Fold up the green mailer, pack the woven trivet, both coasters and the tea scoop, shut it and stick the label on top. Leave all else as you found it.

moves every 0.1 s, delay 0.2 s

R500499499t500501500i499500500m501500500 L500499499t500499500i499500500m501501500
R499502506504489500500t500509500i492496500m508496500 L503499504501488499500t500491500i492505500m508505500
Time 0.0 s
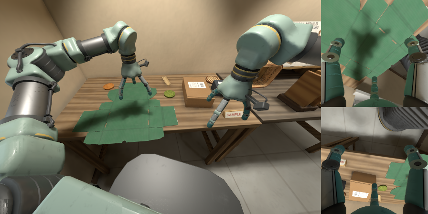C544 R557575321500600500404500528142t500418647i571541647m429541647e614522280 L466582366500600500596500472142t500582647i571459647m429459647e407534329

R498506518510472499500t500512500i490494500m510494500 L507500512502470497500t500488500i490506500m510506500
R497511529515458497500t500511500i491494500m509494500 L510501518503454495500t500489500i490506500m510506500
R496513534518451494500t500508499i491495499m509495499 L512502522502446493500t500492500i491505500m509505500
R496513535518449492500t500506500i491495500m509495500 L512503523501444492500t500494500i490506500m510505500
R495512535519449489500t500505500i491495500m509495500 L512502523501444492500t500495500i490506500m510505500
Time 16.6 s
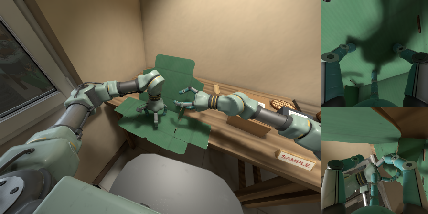C544 R525590358424538554481566427059t500462646i532522647m468518647e621568279 L492619351501600499410501543097t500556647i549471646m451472646e424569337

R518491455487496494500 L500503503
R521501441483495492500i499496500 L505491511500500501500
R519507437482495491500i496493499e521478472 L509483519t500499500i498502501m499500501
R511517438482497490500i496493499e516479478 L512487523t500495500i493505500m509504500
R501527439483500488500e508484488 L510500520t500489499i486509499m519508499e513493504
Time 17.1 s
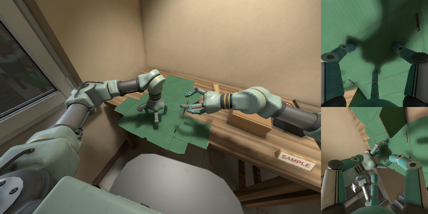C544 R532587340426552542490553416063t500462646i536523647m468518647e629559269 L494617354500600500410500543101t500556647i549471647m445471647e426567337

R492538442484502486500i498498500e501492499 L506512513t500501500i501500500m501499499e513508502
R487543446486502487500e496500507 L502514507501501500500t500504500m498498499
R485547451486500492500 L500510501t500507500
R484549457487498497500 L500505499i504498500m497498500
R486547471491498500500 Li505498500m497498500
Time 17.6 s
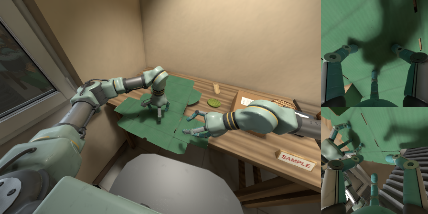C544 R530603315437572528496534406059t500462646i532519647m468518647e630555267 L497618360500600500410500544091t500555647i545474646m454473646e430567338

R486540487495498501500 Lm497498500
R481526501 Li506497500m496498500
R478509508499499501500 Li506497501m495497501
R482490508498499501500 Li507496501
R489476506497499501500e493483513 Lm495497501
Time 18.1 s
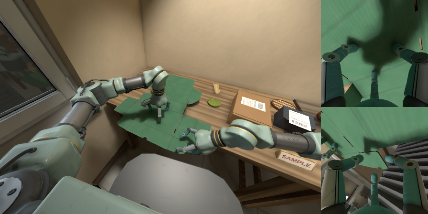C544 R523618309436574520498525403059t500462646i532519647m468518647e625566272 L497618360501600500410501544092t500556647i546474646m454473646e430567338

R491467504e495478511 Li508495501m495497501
R489465505e493475513
R483467507 Li507496500
R477471510499500499500i499499499 Li506496500
R471478513498500497500 Lm497498500
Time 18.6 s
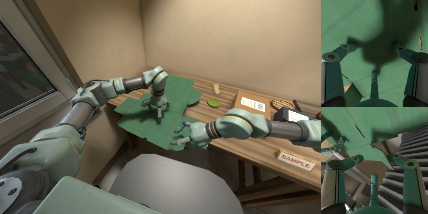C544 R518607312435574518499523403060t500462646i534520647m468518647e622559278 L497619360501600500410501544096t500556647i549472647m451472647e430568338

R467485515497500495500i498498499
R465494516497499494500i497498499
R464502516497499493500
R466510516497499493500i496498499 Li503498500
R469516514497500493500 Li502499500
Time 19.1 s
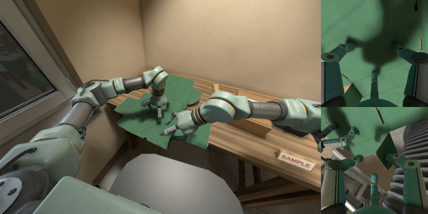C544 R504601319440579514501519402060t500462646i534519646m468518647e607552292 L497619360501600500410501544098t500556647i551470647m451472647e430568338

R475520511498500494500i497499500 Lm498498500
R481522508498500495500 Li501499500
R487521505e481505510
R492518504499500498500e487506506 Li500500501e503503500
Ri500500501e494504503 Lm498499500
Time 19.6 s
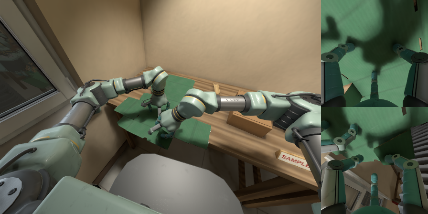C544 R494610323447584510503514401058t500462646i531518646m468518647e593553301 L497619360501600500410501544099t500556647i551470646m451471647e430568338

R499504500 Li499501501
R500501499i501501501 Lm499499500
Li499502501
Ri503501500 Li498502501m500499500
R501493498
R506472496501500501500
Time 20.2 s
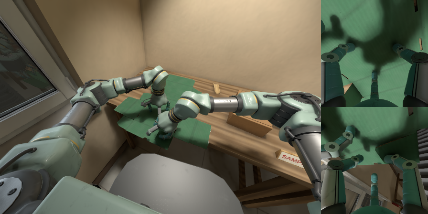C544 R493612324448585510503514401057t500462646i530518646m468518647e591553302 L497618360501600500410501544098t500556647i550471647m450472646e430567338

R513451493502501503500i503501501 Li497502500
R525442488504501504500 Li497503500m501500500
R537449484506502504500i501500500
R551466482509502503500 Li496503500
R561484482511503502500i499500499 Li496503501
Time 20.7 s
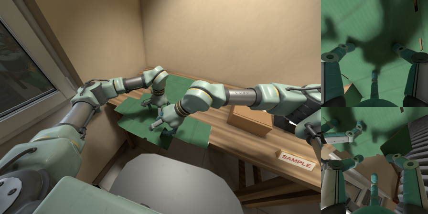C544 R500595321445582514501518402060t500462646i534519647m468518647e601544296 L497618360501600500410501544099t500556646i550471646m450472646e430567338

R566501482510503501500i499500500e561506446 Lm502500501
R566513483508502502500e558514440 Li495504501
R564523484505501502500
R562529485503500503500 Lm503499501
R561531486502500503500 Li494503501
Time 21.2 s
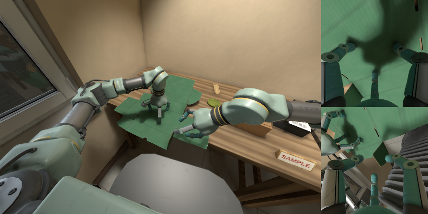C544 R527595314443578527497531405059t500462646i533519647m468518647e626547273 L497619360501600500410501544098t500556647i550472646m450472646e430568338

R558533487501500503500
R549535489501500502500
R536536492 Li493503501m504498501
R518536497500500501500e505514484
R502531503e498512503
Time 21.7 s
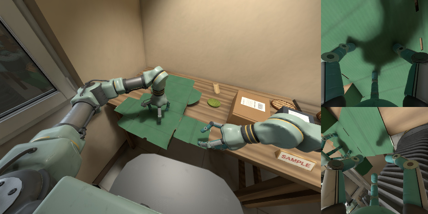C544 R550610310440575529496533406059t500462646i532519647m468518647e639557248 L497618360501600500410501544098t500556647i550472647m450472647e430568338

R486519508e493509519 Li493503500m504499500
R479504511e491505525 Li492503500
R481485509
R488468507
R491455507
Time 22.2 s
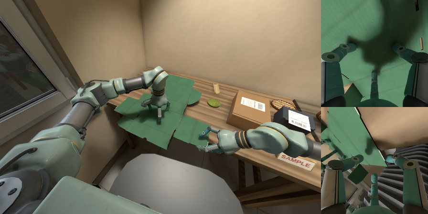C544 R547617312439574529496533406059t500462646i533519647m468518647e637561252 L497619360501600500410501544096t500556647i548472646m452472647e430568338

R491450509
R487449514 Li494502501
R483451518
R478453522
R473457523i499498499e481474533
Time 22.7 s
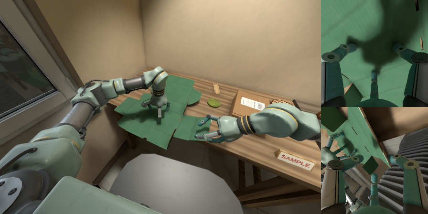C544 R543597317440574529495533406060t500462646i534520647m468518647e635551259 L497619360501600500410501544096t500556647i548473646m452471646e430568338

R468462524i498498499 Li495502501m503500501
R463467525i498497499
R458473524 Li495501501
R454479523
R452486523 Lm502501500
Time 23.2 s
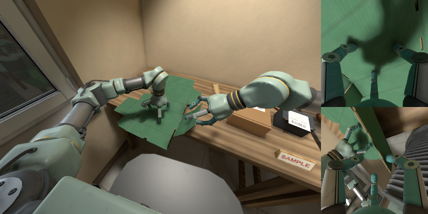C544 R529582328440574529496533406060t500462646i533519646m468518647e624541274 L497619360501600500410501544096t500556647i548473647m452471647e430568338

R456493521i498498500
R470497514 Li496501500
Ri497498500
hold
R500499499501500500500i498499500
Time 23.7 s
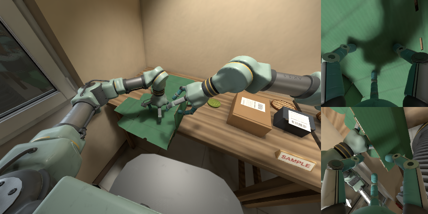C544 R514578335440575529496533406059t500462646i533518646m468518647e612538287 L497619360501600499410501544096t500556647i548472647m452471646e430568338

Ri498500500
Ri499500500 Li497501501m502502501
R499495498i499501500
R499481493498500499500
R496474484495499498500
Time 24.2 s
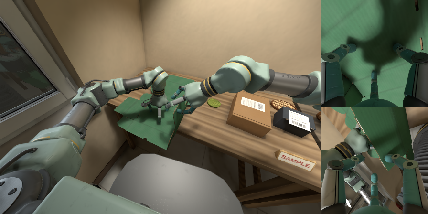C544 R514578335440574529496534406058t500462646i532518647m468518647e612538287 L497619360501600500410501544096t500556647i548472647m452471647e430568338

R486486470489498495500e487478505
R475507459486498493500e479482512 L498501499
R466525455489500493500i501500500e471491519 L498488499i498500501
R461533457494503494500e468496522 L497478504503499501500i498501500m501501500
R459537460500505495500e464500525 L494474517510500501500t500492500i491506499m509506499
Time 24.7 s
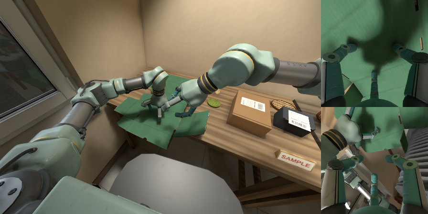C544 R507576322445582518499521402058t500462646i531518647m468518647e606530290 L497618360500600500410501544094t500556647i546473647m452472647e430567338

R461539463503506496500 L490479529516500501500t500484499i482511497m518510497
R468543471505507497500 L487485537521500502500t500497500i499501500m502501500
R477547480505507498500 L487488540523500502500t500498500i502499500m500499500e490486499
R487550489505506499500 L487490541523500502500m495497501e491484499
R494551494505505499500 L488492539522500502500t500497500i501500500m501500500e491481499
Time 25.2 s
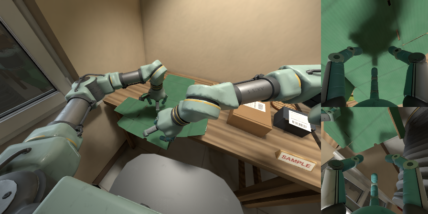C544 R492595309452584525492524403059t500462646i532518647m468518647e589532301 L493610372498598522410489543076t500548646i539477647m461477647e427561338

R498551497505505499500 L490499533519500501500i499501500m501501500e492488498
R501546500504504499500 L492507523514501501500
R504529506503503500500 L496514512508501500500e497504499
R509513511502501499500 L498517505504500500500e499509499
R518503510503497498500 L500512500
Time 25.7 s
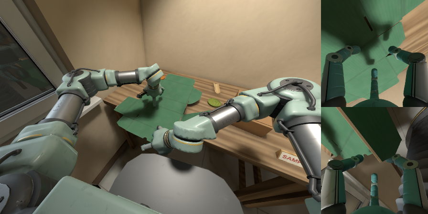C544 R491615308455583533486530406059t500462646i532518647m468518647e583547305 L488610386497589545411477539075t500545647i539477647m461477647e423556337

R528499507504494497500
R536499505505491497500e537491482 L501502498
R541499507506490496500i501500500e541485479
R545499510506489496500 Li504498501
R547498514506488495500
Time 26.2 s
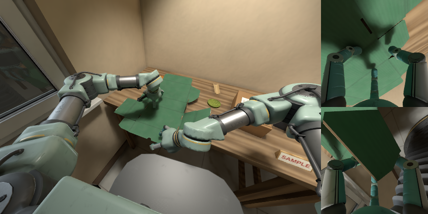C544 R502616313455583534495536407059t500462646i532519647m468518647e594545300 L488614387497588547411477538072t500545647i535479646m461477647e423558337

R548495518507487495500i501500500 Li506497501
R547493522507487495500e533473470 Li507497501
R545494525507487495500i501500500 Li508497501
R542496527507487495500
R538498528507488495500 Li509496502
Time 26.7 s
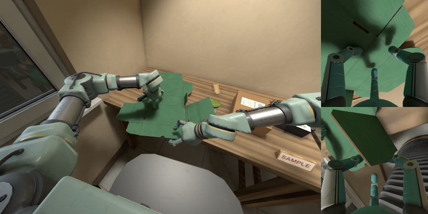C544 R522615321455583534515544412059t500462646i532519647m468518647e610536288 L488614387497588547411477538072t500545646i535479646m461477647e423558337

R533499528506489495500i501499500e510491488 Li510496502
R528500526506490495500e508499492
R522500522505492496500e508505494 Li511496501
R513501513 Li511495501
R506497504501497499500
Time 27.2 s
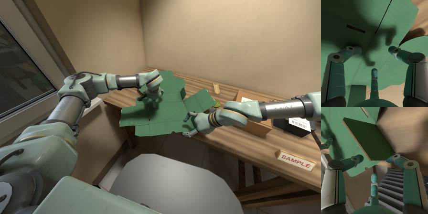C544 R537615333455583534532550420058t500462646i531518646m468518647e616531282 L488614387497588547411477538073t500545646i537479647m461477647e423558337

R503485495i504501501 Li511495501
R503470489498503501500t500494500i509504501m494503500 L499497498i511494501
R503452489493514505500t500488500i513507500m489507500 L499484498i511494501
R503443492486526509500t500495500i504503500m495503500e505470480 L499472499496500500500t500499500i503498500
R505446496479537510500t500491500i507505500m491505500e498469486 L499469500485501497500t500492499i486508497m510506498
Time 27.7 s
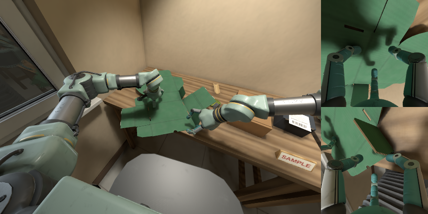C544 R539607332456583534530549418070t500457646i538521647m464521647e618527277 L488613387497589546411477538077t500545646i543476648m461477647e423557337

R507457498473543509500t500495500i503502500m495503500e492471493 L499474502474501494500t500485497i473515494m519511496
R510470502471547506500t500490500i508505500m491505500 L499480503466502491500t500496500i499500499m503502500
R511479504470549504500 L500483503467502491500t500500501i501499501m499499501
R512484504472551501500 L501488501477501493500t500503502
R513487503473552499500 L501492499i500500501m498499501
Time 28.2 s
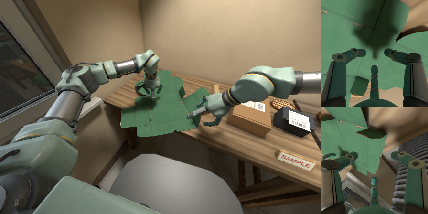C544 R543590332465590527467515407093t500445646i547527647m453527647e615514273 L488603387505599512410499544058t500537646i533481646m469482646e428550339

R513488503476553497500
R513488504478554496500e469478512
R514488504480555494500
R514488505482555492500
R514489505485555490500
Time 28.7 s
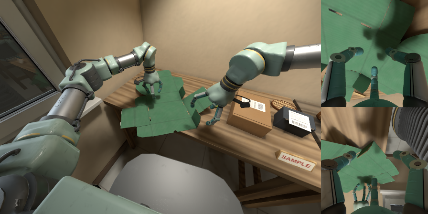C544 R550585334484598512409491459096t500444646i549528647m452528647e604504277 L488601387508600503410506544060t500537647i533481646m467481647e430549339

R512490504488550490500
R508493502493533493500e481496510
Re492502507
R502498499499504499500
hold
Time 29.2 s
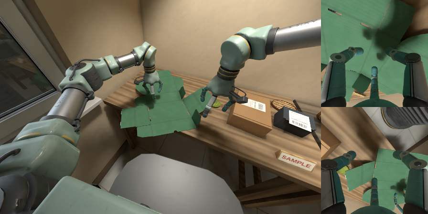C544 R555582335500600500402500521096t500444646i549528647m452528647e593499280 L488602387508600503410506544060t500537647i533481646m467481647e430549339

hold
B500499502
B502494509
B505486522
B509477537
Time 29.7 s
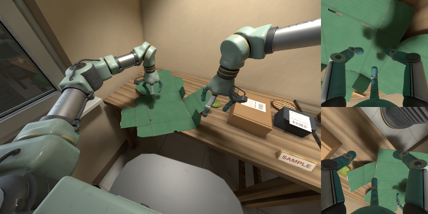C544 R555581335500600500402500521096t500444646i549528647m452528647e594499281 L488601387508600503410506544060t500537647i533481646m467481647e431549339

B512469550
R503500499 B515463560
B517458568
B518455573
B519455575
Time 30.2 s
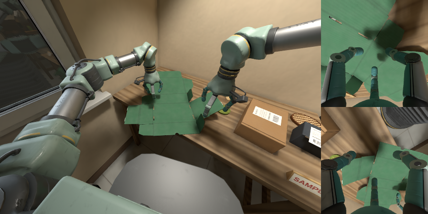C544 R555582335500600500402500521096t500444646i549528647m452528647e594499281 L488601387508600503410506544060t500537647i533481646m467481647e430549339

B519456574
B518458569
B516461562
B513467553
B510475542
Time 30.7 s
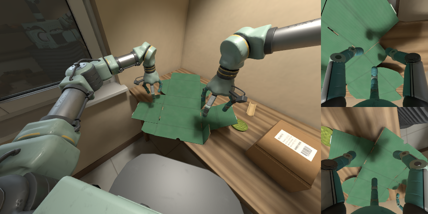C544 R554582335500600500402500521096t500444646i549528647m452528647e593499281 L488602387508600503410506544060t500537647i533481646m467481647e429549339

B506483529
B503491514
hold
hold
hold
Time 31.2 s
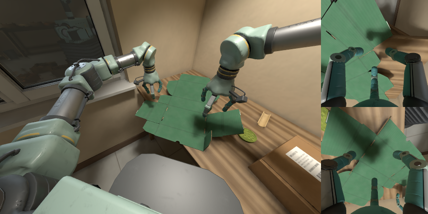C544 R554582335500600500402500521096t500444646i549528647m452528647e593499280 L488601386508600503410506544060t500537647i533481646m467481647e429549339

hold
hold
hold
hold
hold
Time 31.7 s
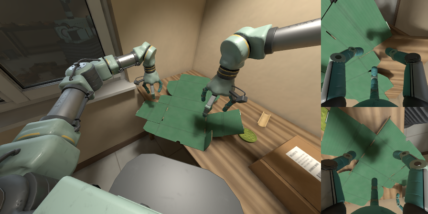C544 R555582335500600500402500521096t500444646i549528647m452528647e593499280 L488601387508600503410506544060t500537647i533481646m467481647e430549339

R488510517500504500500 L497501476495499490500
R477522535500508500500 L493503453490497480500
R468534547500510500500 L488505436486496473500
R467540547501509500500 L486506432485495470500
R475551533501507500500 L486506431484496470500
R485560518 L486508431484496472500
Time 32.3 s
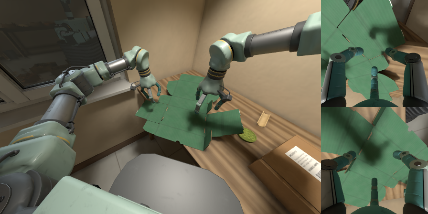C544 R547590347500600499404500529096t500444646i549528647m452528647e582508293 L487603371530595493413530539059t500537647i533481646m467481647e410560332

R493561506e495547522 L485515435483498479500
R497554501e501544517 L485524442483500486500
R499542500 L489533459486502493500
R500530500 L497535474491502497500
R500517499 L510526484
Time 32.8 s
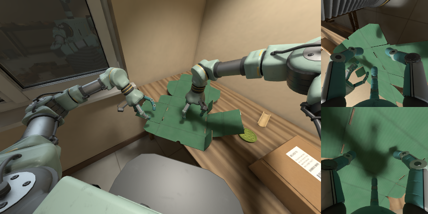C544 R541614354500600499406500534096t500444646i549528647m452528647e579526302 L481610344559576474427564524059t500537647i533481646m467481647e390575316

L521512488498501500500
Ri499501500 L520494491498501501500
L515480496497501501500
L510469498497501501500
Rm499501501 L512465496498501501500
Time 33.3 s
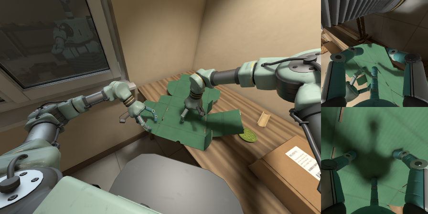C544 R541619355499600501406499534096t500444646i549527646m452527646e579528303 L486617338559574468429567521060t500538647i533481646m467481647e394579318

Ri499501501 L517466493
Rm499502501 L523470491500500502500
Ri498502501 L529477489501500503500
Rt500501501 L534483488502500505500t500498499
L536492486503501506500
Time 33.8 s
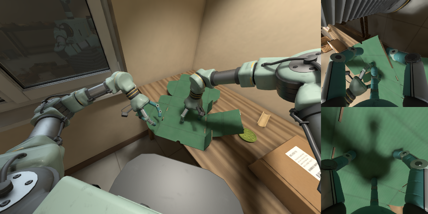C544 R541619355499600501406499534096t500444646i549527646m452527647e580528303 L493604336558574466428566520060t500539647i533481646m467481647e400575324

L537500486503501507500
R501505498m499502500 L536509486503501507500
L535515487503500507500t500498500
Rm498502500 L529519489503500506500
L522521491502500505500
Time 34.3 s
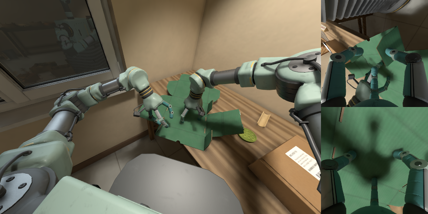C544 R541619355499600501406499534096t500444647i549528646m452528647e579528303 L508603330550581468422558524060t500538646i533481646m467481647e415574332

Rt500500499i497502501 L515521494501500504500
Rm498502500 L510519496501500503500
L506512498
Ri497501501
L501502499t500502500
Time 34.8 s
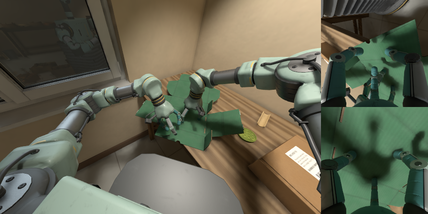C544 R541619355499600500406499534096t500444646i549528647m452528646e579528303 L515612328544585470418552525059t500536646i533481646m467481647e422577334

hold
Rm499502501 Lt500503501
L500499499t500504501
L498487500t500504502
R501506498 L495473501499500498500t500505502
L491461502
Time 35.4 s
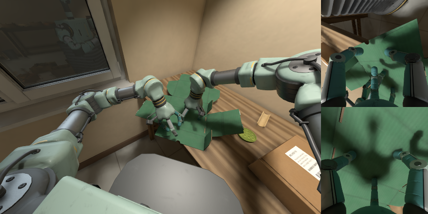C544 R541619355499600501406498534096t500444646i549528647m452528647e579528303 L515612328544585470418551525059t500537646i533481646m467481647e422577334

R500507498 L487458503499500497500
Rt500499501 L484459504499500497500t500499500
L481462503497500495500t500498499
L475472491491500487500
R501507498i497501500 L471486477485500478500
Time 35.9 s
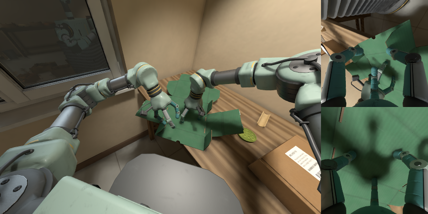C544 R541619355499600501406499534096t500444647i549528647m452528647e579528304 L510595329548582469420555524061t500539647i533481646m467481647e417569334

Rm498502500 L470507471483500473500
L475525474484499474500
L484541483489499480500
L492548492493499486500
Rm498503501 L499536502
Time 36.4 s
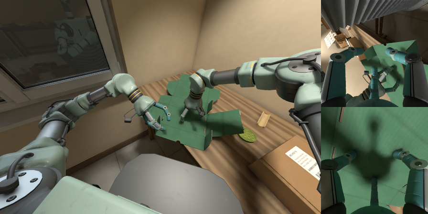C544 R541619355499600501406499534096t500444647i549528646m451527646e580528304 L500598319571554455443582509060t500538647i533481646m467481647e397585318

L503518510
L506493515501499499500
Ri496501501 L507477517503498499500
Rt500500499m498503500 L508468520506496498500
L509468523508495498500
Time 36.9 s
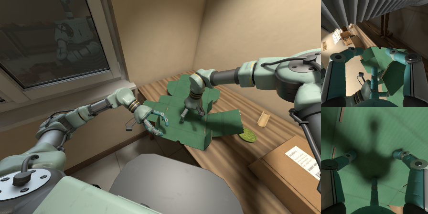C544 R541619355499600501406499534096t500444647i549528646m452528647e579528304 L500604323575548455449586507060t500538647i533481646m467481647e397590315

L511472528510495497500t500499500
Ri499499501 L513478532510495497500
Rm502502500 L514485535509495497500
Rt500500501 L514492537508495497500
Ri504499502m504501501 L515500539
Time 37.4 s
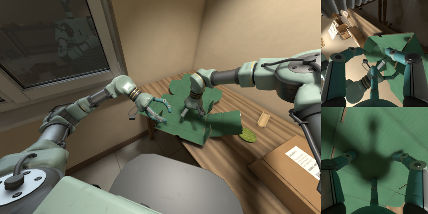C544 R541619355499600501406498534097t500444646i543530646m448530646e580529304 L505593335580550467452587514058t500535646i533481646m467481647e400585320

Ri505499502m504500501 L515506538
Ri507499502m504499501 L511508527t500507501
Ri507498501m504498500 L507508514t500511502
Ri508498501m504498500 L503508504t500514503
Ri508497500 Lt500516503
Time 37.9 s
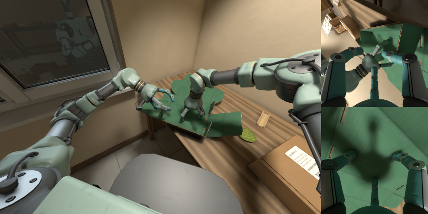C544 R541619355498600500406498534097t500443647i544530647m450530647e579529304 L509592349582550472452586517053t500528644i533481646m467481647e407584326

Rt500502500i509497500m504498500 Lt500518503
Ri510497500m503497500 Lt500520503
Lt500521502
Ri507498500 Lt500521502
Rt500502500m503497500 Lt500521502
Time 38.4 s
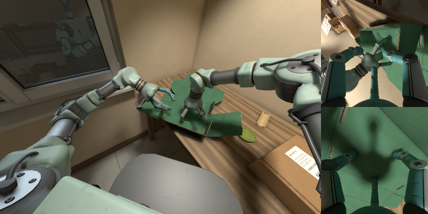C544 R541619356499600501406499534098t500443647i550528646m451529646e579529304 L509591349581551472452586517056t500532646i533481646m467481647e407583326

Lt500521502
Rt500503500 Lt500521502
Ri503499501m503497501 L502501500t500522501
Ri502499501 L502486503t500522501
Ri501499501 L495481514501500502500t500520501
